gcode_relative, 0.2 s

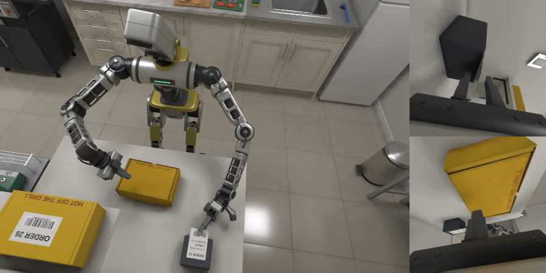R 515 -82 164, 4 57 -82, -100 7 0, 0. L 672 266 75, 88 -48 0, 0 0 100, 30. Base. Camera 899 276 1118, -56 -5 -83, -13 99 4

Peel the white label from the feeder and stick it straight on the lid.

T2 G91 G1 X1.4 Y-0.6 Z0.1
